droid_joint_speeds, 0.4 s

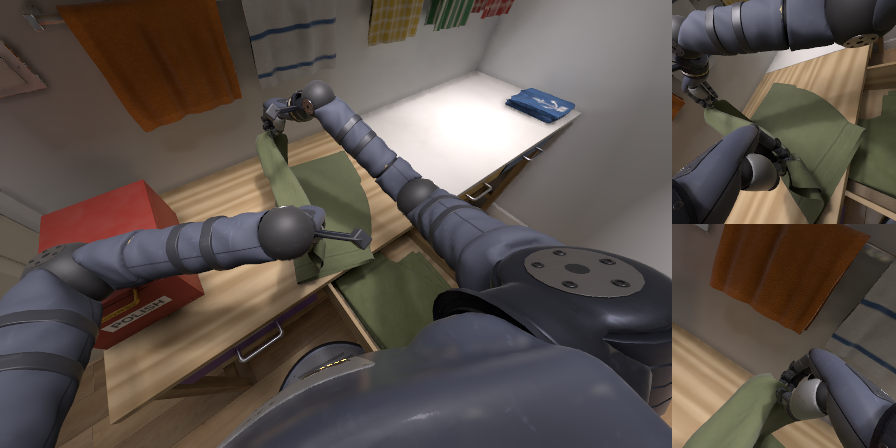R joints 54 21 -33 79 42 -59 15, 728 -111 340, 27 29 -92, 90 26 35, 0, tips 16 47 121, 19 62 126, 4 58 125, -13 53 122, -27 55 109. L joints 71 8 -86 122 38 -94 75, 374 -101 277, 1 3 -100, -86 51 1, 0, tips 13 -58 117, 23 -57 126, 3 -51 124, -12 -48 122, -27 -51 109. Torso joints 679. Base. Head -25 55. Camera 116 -31 724, 52 -24 -82, -42 -91 0

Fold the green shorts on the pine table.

[-0.09, 0.10, 0.08, -0.14, 0.25, 0.11, -0.21, 1.00, 0.000, 0.000, 0.000, 0.000, 0.000, 0.000, 0.000, 0.000, 0.000, 0.000, 0.000, 0.000, 0.000, 0.000, 0.000, -0.04, -0.14, -0.10, -0.18, -0.07, 0.09, -0.08, 1.00, 0.000, 0.000, 0.000, 0.000, 0.000, 0.000, 0.000, 0.000, 0.000, 0.000, 0.000, 0.000, 0.000, 0.000, 0.000, 0.000, 0.000, 0.000, 0.000, 0.00, 0.00]
